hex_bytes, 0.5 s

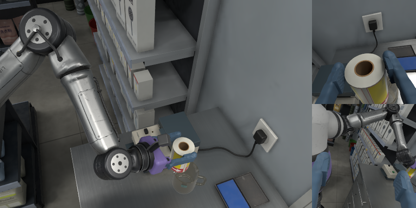R -312 448 -102, -8 10 99, 99 -12 9, 100. L 91 589 368, 81 36 46, 50 -1 -87, 59. Camera 814, 3 75 66, 100 -3 0

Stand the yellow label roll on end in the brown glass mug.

8008007FF7FF8008000005FD8E49747B88B9823825
